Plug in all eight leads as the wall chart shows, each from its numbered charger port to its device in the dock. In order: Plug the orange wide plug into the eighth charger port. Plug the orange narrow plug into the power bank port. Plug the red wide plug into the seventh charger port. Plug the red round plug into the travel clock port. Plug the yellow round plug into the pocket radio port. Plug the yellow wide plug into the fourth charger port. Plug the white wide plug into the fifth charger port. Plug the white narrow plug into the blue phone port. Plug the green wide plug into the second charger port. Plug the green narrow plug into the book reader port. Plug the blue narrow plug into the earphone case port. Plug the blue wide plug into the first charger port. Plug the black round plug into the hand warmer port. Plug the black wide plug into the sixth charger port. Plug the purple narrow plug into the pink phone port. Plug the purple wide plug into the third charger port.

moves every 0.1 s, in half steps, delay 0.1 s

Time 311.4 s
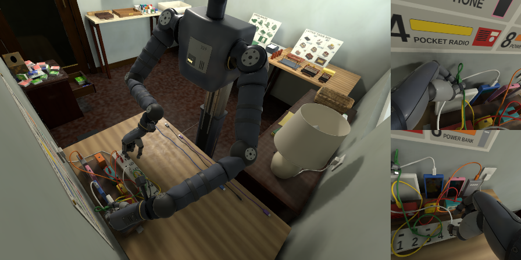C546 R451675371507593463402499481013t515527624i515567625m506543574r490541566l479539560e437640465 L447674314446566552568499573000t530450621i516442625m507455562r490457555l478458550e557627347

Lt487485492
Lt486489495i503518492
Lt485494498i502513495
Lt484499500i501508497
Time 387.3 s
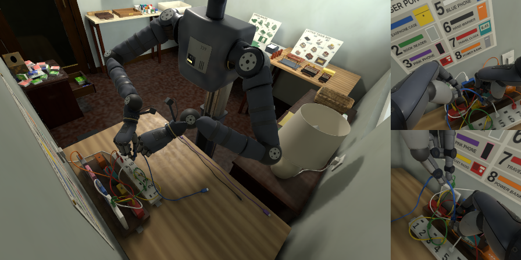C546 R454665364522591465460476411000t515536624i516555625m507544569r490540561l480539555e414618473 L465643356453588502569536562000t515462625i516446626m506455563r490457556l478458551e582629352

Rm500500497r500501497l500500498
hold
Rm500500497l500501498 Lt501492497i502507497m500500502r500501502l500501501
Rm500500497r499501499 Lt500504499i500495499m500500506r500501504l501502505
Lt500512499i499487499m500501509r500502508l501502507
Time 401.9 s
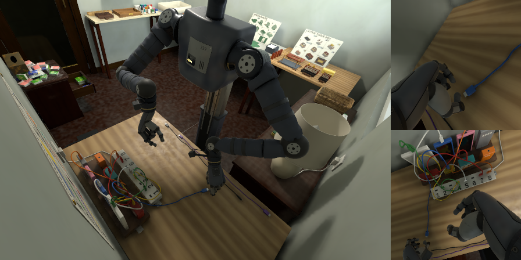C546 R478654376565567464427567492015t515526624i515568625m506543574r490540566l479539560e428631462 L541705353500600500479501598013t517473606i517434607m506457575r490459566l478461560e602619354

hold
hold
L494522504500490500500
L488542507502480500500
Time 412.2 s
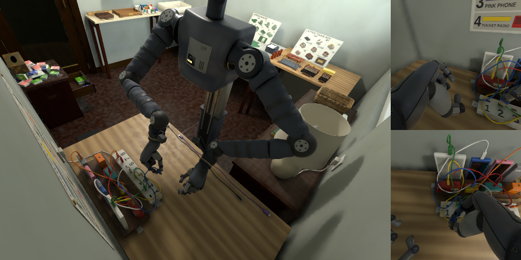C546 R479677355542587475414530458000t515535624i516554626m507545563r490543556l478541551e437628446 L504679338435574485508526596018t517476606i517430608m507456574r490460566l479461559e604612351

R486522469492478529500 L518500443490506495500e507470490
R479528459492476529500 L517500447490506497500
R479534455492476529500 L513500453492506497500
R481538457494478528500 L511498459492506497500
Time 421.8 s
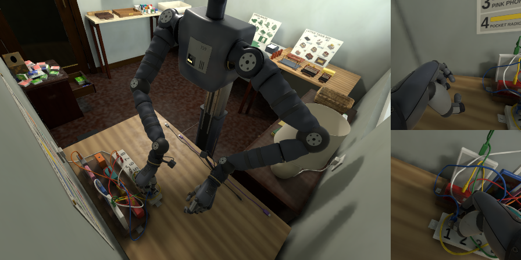C546 R472702341517595474425495434000t516536624i516553626m507545563r490543556l478541551e450632440 L512679321439577483519535592015t517474606i517432608m507456574r490460566l479461559e608603349

R502502500t500491500i499514500m500499509l501498507 L553506515499512482500i500504500
Rt500490501i499515500m500499505r500499505 L557506516499514480500t500499500i500502500
Rt500490501i499513500r500499504 L557508516501514480500t500498500
Rt499496500i499504500m500500502r500499504l500500502 L557508516501514480500t500500499i501503499
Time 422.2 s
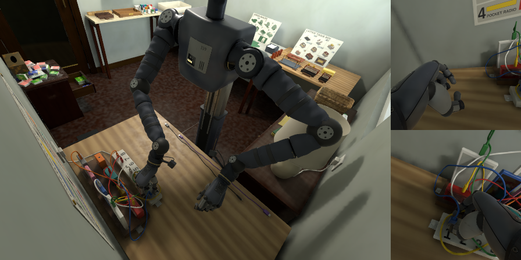C546 R472702341517595474425495434012t515528624i515566625m507543570r490541562l479539558e450632440 L523681324448585488531532589009t517470606i518436608m507456574r490460566l479461559e613595350

R500500502t500499500r500499505l500500502 L557508516501514480500t500499500i500501500
R497478510t500501500i500499500r500500506e476490506 L557510516501514480500
R491454521m499500502r500500505 L557508516501512480500
R489438541500500500500r500500503 L557508516501512480500i500499500
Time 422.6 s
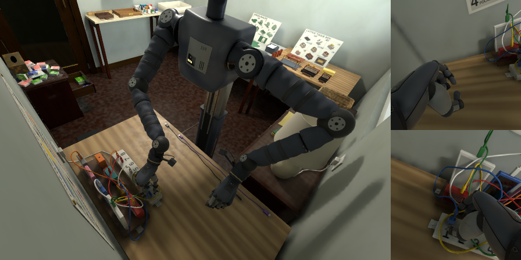C546 R472698342517595474425495434015t515526624i515569625m507543572r490540568l478539560e448631440 L536683328460591493544526586007t517469606i518438608m507456574r490460566l479461559e617586351

R490434559m500500502r500500499 L557508518501514480500
R489434571500504496500 L557508518501514480500
R487438573501508490500r500500498e441488552 L557508518501514480500
R484448567503514480500r500500498 L557510518501512480500
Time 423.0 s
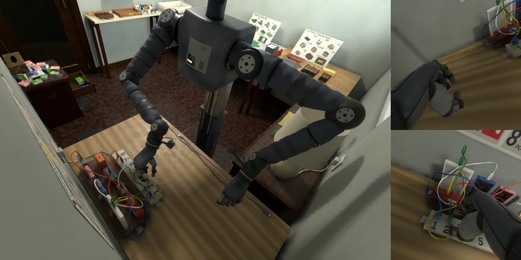C546 R470685355518595473424497436015t515526624i515568625m506543574r490540568l479539560e436630449 L549685332474596496556518581007t517469606i518437608m507456574r490460566l479461559e620578353

R482454559502520474500 L555512516501512480500
R480460557502524470500 L553516517501512482500
R480460557502524470500 L553522517501512484500
R480460557504524468500e470496556 L553530517501510486500
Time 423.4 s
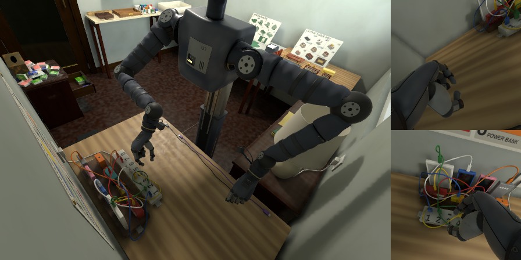C546 R466675368532590471416513448015t515526624i515568625m507543574r490540567l478539560e427629460 L561688336487599499565509576007t517469606i518437608m507456574r490460566l479461559e621573354

R480458557502524468500e472492556 L553538515499508488500
R480458557502524470500e476494558 L549544515499506492500
R480460559502524470500e480496559 L547546515499504492500
R480460559502524470500e480494561 L543542513499504492500
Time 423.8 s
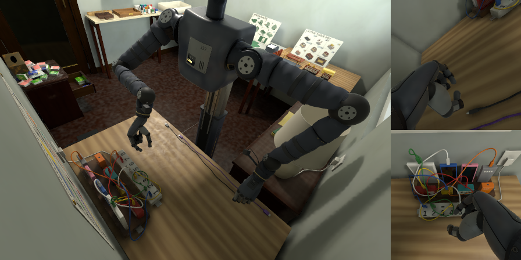C546 R462666380545582465413533463015t515526624i515568625m507543574r490540566l478539560e421628472 L572696339494600499569504572007t517469606i518437608m507456574r490460566l479461559e621575354

R480460559502524470500e482490563 L539538512499504492500
R480460557502524470500 L529528508500504494500
R482462557502524468500 L521522509502502496500
R482462557502524470500
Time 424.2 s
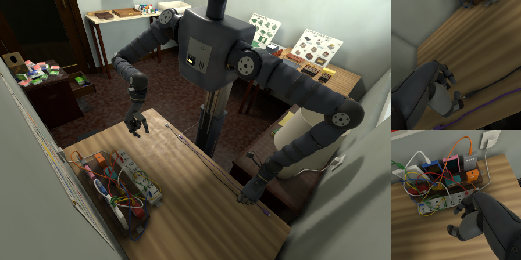C546 R458657392555571457417552480015t515526624i515568625m507543574r490540566l478539560e417627486 L580704342499600500571501570007t517469606i518437608m507456574r490460566l479461559e621580354

R483464553502522472500 L504504502
R487472541503516478500
R492482527501510486500 L500500500
R495490512
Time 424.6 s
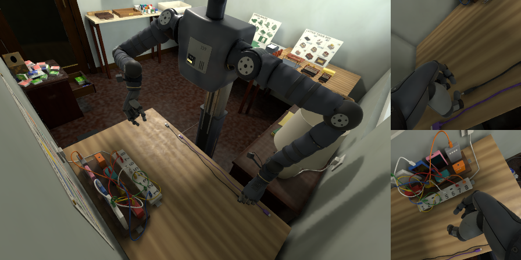C546 R455649402561561449426567492015t515526624i515568625m507543574r490540566l478539560e415623499 L581705342500600500571500570007t517469606i518437608m507456574r490460566l479461559e620581354

hold
R500500500500500498500
hold
hold
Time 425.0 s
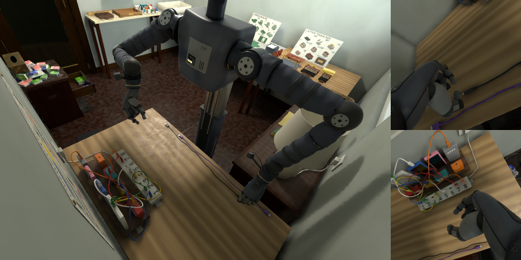C546 R455649402561560448427568493015t515526624i515568625m507543574r490540566l478539560e415623501 L581705342500600500571500570007t517469606i518437608m507456574r490460566l479461559e620581354

hold
hold
L498522506500506500500
L497542514498510500500
L497544516500510500500
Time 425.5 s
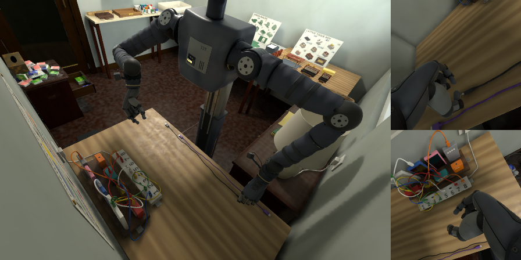C546 R455649403561560448427568493015t515526624i515568625m507543574r490540566l478539560e415623501 L580706342500600500573500569007t517469606i518437608m507456574r490460566l479461559e620582354

L499534510500508498500
L498528506
L500524504
hold
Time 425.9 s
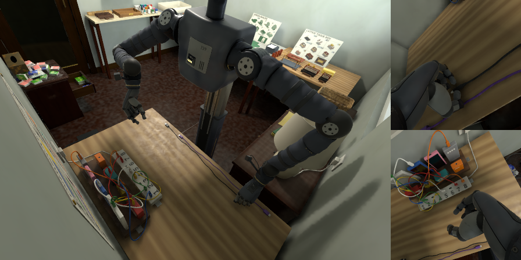C546 R455649403561560448427568493015t515526624i515568625m507543574r490540566l478539560e415623501 L580714345500600500576500565007t517469606i518437608m507456574r490460566l479461559e619590354

L500504500
hold
hold
Lt500496500i500504501
Lt500495500
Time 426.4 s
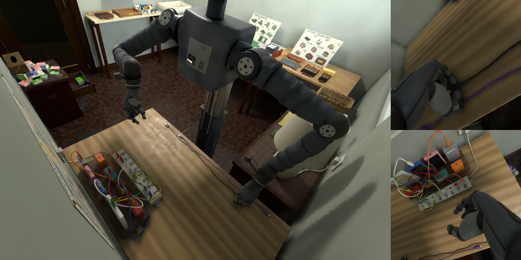C546 R455649403561560448427568493015t515526624i515568625m507543574r490540566l478539560e415623501 L580716345500600500576500565007t517469606i518437607m507456574r490460566l479461559e619591354

Li500505500
Li501505500
Lt500499500i501505500
Lt500503499i500501499
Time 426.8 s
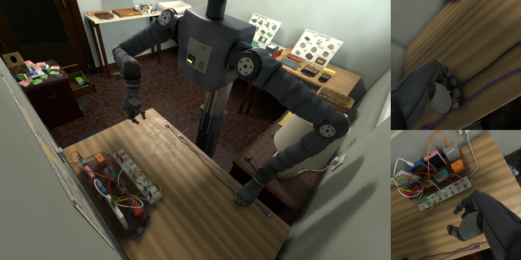C546 R455649403561560448427568493015t515526624i515568625m507543574r490540566l478539560e415623501 L580716345500600500576500565000t517464607i519443608m507456574r490460566l479461559e619591354

Lt500500498i500502498m500500499r500500499
Lt501496497i501503497m500500497r500500497l500500498
Li501504498l501500497
R500500500 Lt501495498i501505498m500500497r500500497
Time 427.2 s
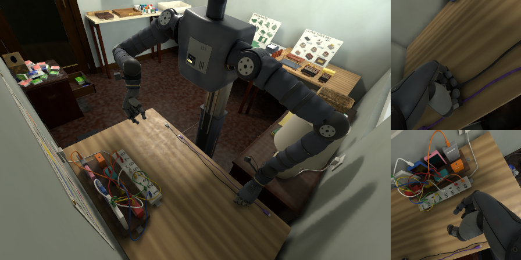C546 R455649403561560448427568493015t515526624i515568625m507543574r490540566l478539560e415623501 L580716345500600500576500565000t518465605i519444606m507456572r490460564l479461558e619592354

Lm500500497r500500497l501499497
Lm500500497
L498496500t500495498i500505498m500500497r500500497l500500498
L494478502500500502500m500500497l500500498
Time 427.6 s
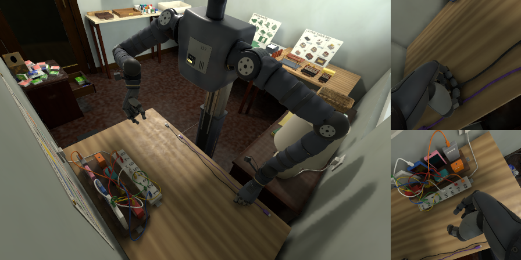C546 R455649403561560448427568493015t515526624i515568625m507543574r490540566l478539560e415623501 L580716345501600500576500565000t518464605i519445607m507456569r491460561l480461555e619592354

L488456505500498504500m500500497r499499497l500500498
L477434510503490508500t500494498i501506497m500500497l500499498
L463420514505484514500
L451412517505482518500m500499498r500499499l500499499
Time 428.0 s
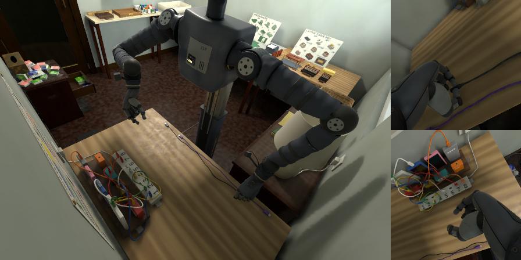C546 R455649402561560448427568493015t515526624i515568625m507543574r490540566l478539560e415623501 L576705346496600501573502568000t517464605i519445608m507456565r490459557l479460552e620585354

L445412520505482518500
L432428526505482518500
L418446531505480520500t501495498m500500499r500499499l500499499
L406466534505480520500
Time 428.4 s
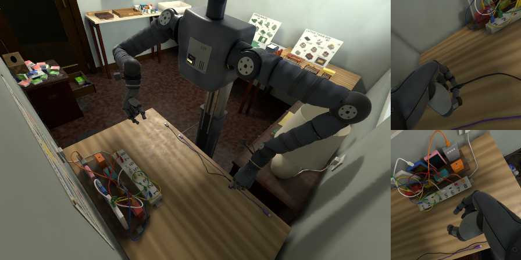C546 R455649403561560448427568493015t515526624i515568625m507543574r490540566l478539560e415623501 L562688351483599503563509578000t517464606i519445608m507455563r490459557l478459551e621574354

L402478536505480520500
L400484539505482520500
L402484538505482518500
L400484539505482518500e469584490
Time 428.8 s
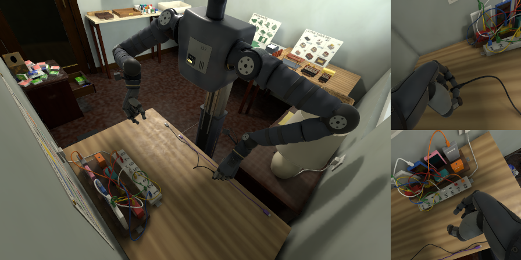C546 R455649402561560448427568493015t515526624i515568625m507543574r490540566l478539560e415623501 L541683359469595503549514586000t517464606i519445608m507455562r490458556l478458551e620583353

L400484539505480518500
L400484539505482520500
L400484539505482520500
R506502496 L400484539505480518500
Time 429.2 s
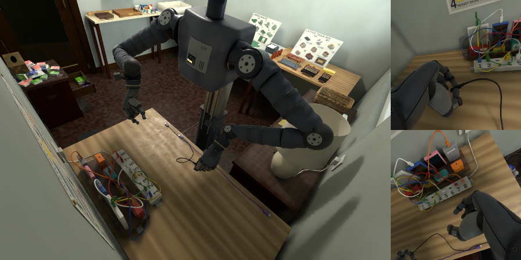C546 R455649402561560448427568493015t515526624i515568625m507543574r490540566l478539560e415623501 L519680366456590501535516592000t517464606i519445608m507455562r490458556l478458551e612602352

R511504489 L400484539505480518500e425604515
R515506485 L402484538505480518500e417600521
R517508481 L400484539505482518500e414594530
R517508481 L400486541505482518500e408588540
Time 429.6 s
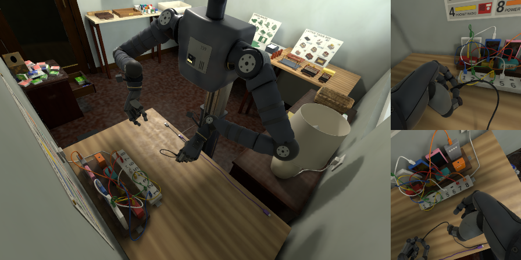C546 R458650400561560448427568493015t515526624i515568625m507543574r490540566l478539560e416624499 L498676374445583497519516597000t517464606i519445608m507455562r490458556l478458551e597624355

R517506483 L402484538505480518500e405580546
R515506485 L406484538505482518500e407568550
R513506487 L414486534503484516500e415554550
R509504489 L434490526503488514500e434536538
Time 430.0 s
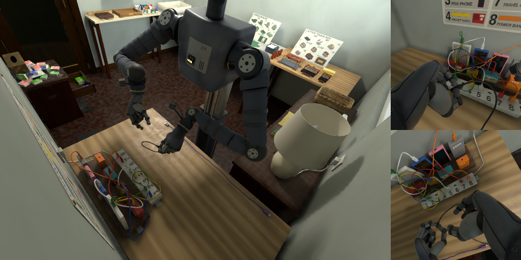C546 R461651396561560448427568493015t515526624i515568625m507543574r490540566l478539560e417627493 L476673382435576492504513599000t517464606i519445608m507455562r490458556l478458551e577641364

R507502491 L457492517503492510500
R506500496 L480496507
R504500498 L494498502500498502500
hold
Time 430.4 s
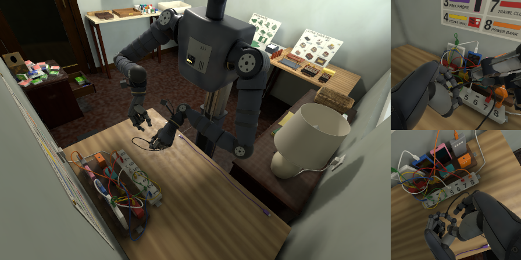C546 R462652395561560448427568493015t515526624i515568625m507543574r490540566l478539560e418628491 L468671384432572490498512599000t517464606i519445608m507455562r490458556l478458551e567647370

hold
hold
hold
R512512499500502500500
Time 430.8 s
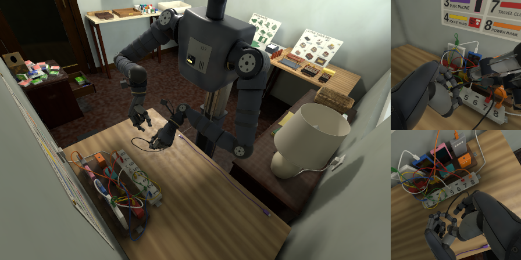C546 R462652395561560448427568493015t515526624i515568625m507543574r490540566l478539560e418628491 L468671384431572489497512599000t517464606i519445608m507455562r490458556l478458551e566647370

R524526496498504500500 L502500500
R529540488496504498500e520522497
R523546484496504498500e520522499
R501544486496504498500e515514509
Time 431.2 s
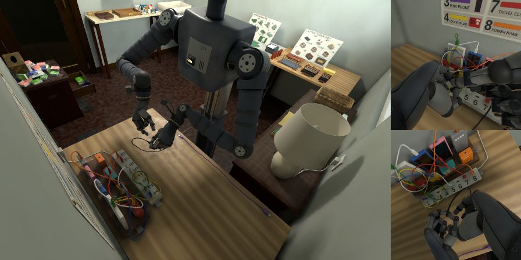C546 R467658393561558446428569493015t515526624i515568625m507543574r490540566l478539560e421631491 L468671384431572489498512599000t517464606i519445608m507455562r490458556l478458551e566647370

R481538491496504498500e507506518
R475528490
R485516487
R493506484500502500500
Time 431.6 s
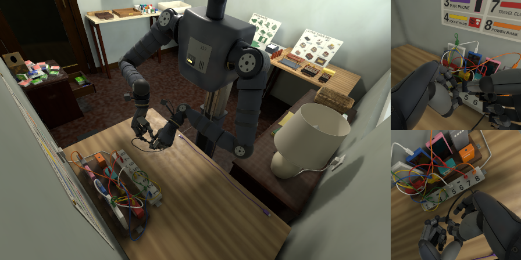C546 R464665391560557444428569493015t515526624i515568625m507543574r490540566l478539560e423633493 L468671385431572489498512599000t517464606i519445608m507455562r490458556l478458551e567647370

R499500486
R501498492
Li502507496r499499500
hold
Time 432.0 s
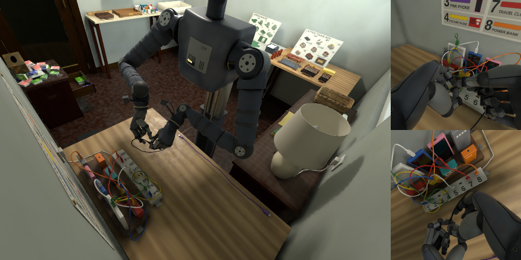C546 R464665388560557443428569494015t515526624i515568625m507543574r490540566l478539560e423634490 L468671384431572489498512599000t517464606i519445608m507455562r490458556l478458551e567647370

hold
R500500500
hold
hold
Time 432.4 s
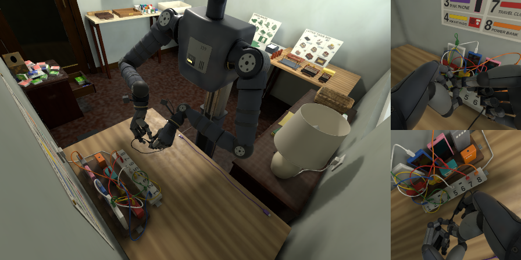C546 R464666388560557443428569494015t515526624i515568625m507543574r490540566l478539560e423634490 L468671384431572489498512599000t517464606i520445608m507455562r489457556l478458551e567647370

hold
hold
R502500498498502502500t500505500i500496500
R506500496496504502500
R508502495496504502500i500496500
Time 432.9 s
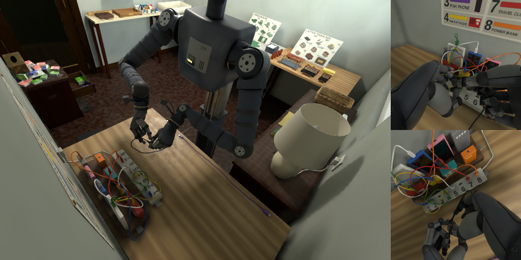C546 R464666388559557442428569494011t515528624i515566625m507543574r490540566l478539560e424634490 L468671384431572489498512599000t517464606i520445608m507455562r489457556l478458551e567647370

R506502496496504502500t500504500i500495500
Rt500504500
Rt500504500i501495500
Rt500504500i501495500
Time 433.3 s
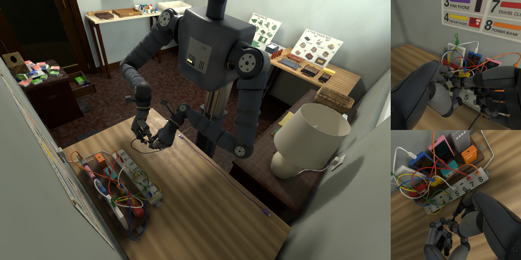C546 R465666387557556440427568494004t515533624i515561625m507543574r490540566l478539560e425635490 L468671384431572489498512599000t517464606i520445608m507455562r489457556l478458551e567647370

Rt500504500i501495500
Rt499504500i500495500
Rt499504500i500495500 Lt502495499
Rt500502499i500497499
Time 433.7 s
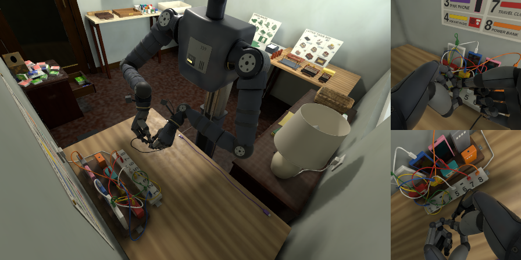C546 R465666387557556440427568494000t515537625i516556626m506543574r490540566l478539560e425635490 L468671384431572489498512599000t517464606i520445608m507455562r489457556l478458551e567647370

Rt501507498i502492498m500500498r500500498l500500499
Rt501511497i502489496m500500497r500500497l501500497
Rt501511497i502489496m500500497r500500497
Ri501489496m500500497r500500497l501501497
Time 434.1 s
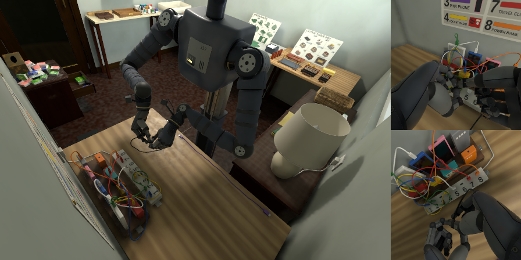C546 R464666387557556440427568494000t515539625i517555626m507543572r490540564l479539558e425635490 L468671384431572489498512599000t518465607i520446608m507455562r489457556l478458551e567647370

Rm500500497r500500497
Rm500500497r500500497l500500498
Rt501511496i502488496m500500497r500500497l500500498
Rm500500497l500500498
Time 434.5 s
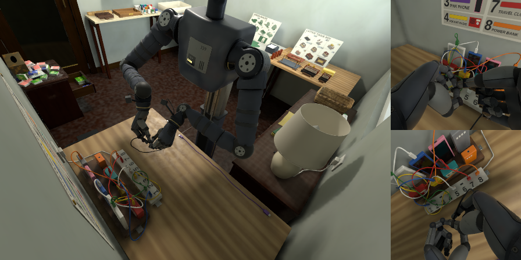C546 R464666387557556440427568494000t515539625i516555626m507543568r490540561l479540555e425635490 L468671384431572489498512599000t518465607i520446607m507455562r489457556l478458551e567647370

Rm500500497r500501497l500501498
hold
Rm500501497l500501498 L500500500500500498500
Rr500501498
hold
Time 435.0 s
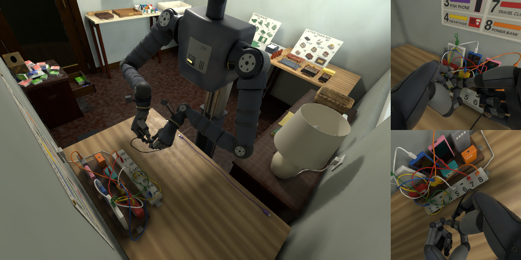C546 R464666387557556440427568494000t515539624i516555626m507544565r490541558l478541552e425635490 L468671384432572489498512599000t518465607i520446607m507455562r489457556l478458551e566647370

Lt502494497i500506496
Rm500501499r499502499l500501499
hold
hold
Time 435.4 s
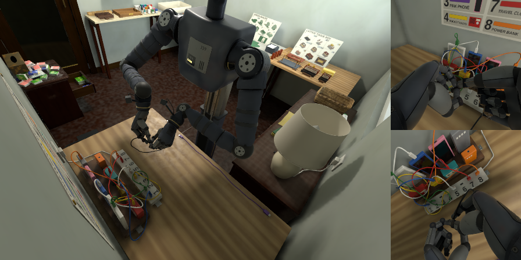C546 R465666387557556440427568494000t515539624i516555626m507545563r490542556l478542551e425635490 L468671385432572489498512599000t518465607i520446607m507455562r489457556l478458551e566647370

hold
Lt501496498i500504497
Lt500499499i500501499
Lt500501500i500499500
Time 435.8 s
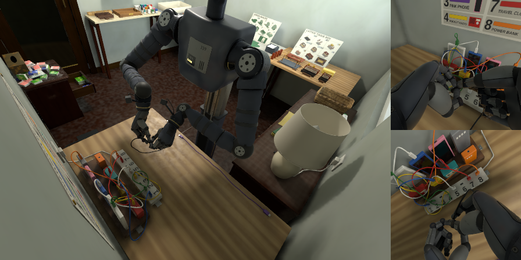C546 R465666387557556440427568494000t515539624i516555626m507546562r490543555l478542550e425635490 L468671385432572489498512599000t518466607i519446607m507455562r489457556l478458551e566647370

Lt500502500i500498500
Lt500504502i500497500
Lt501505501i500495500m500500501
Lt500507500i499490500m500501505r500500503l500501501
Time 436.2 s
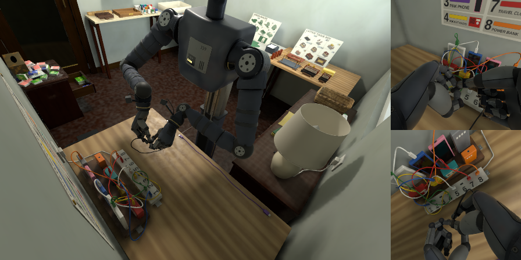C546 R465666387557556440427568494000t515539624i516555626m507545562r490543555l478542550e425635490 L468671384432572489498512599005t518469608i519443607m507455562r489457556l478458551e566647370

L500500500t499503498m500502507r500501504l501502505
Lt499501499i499495500m500502507r501502507l500501504
Lm499500506r500501504l501501506
Lr500500503
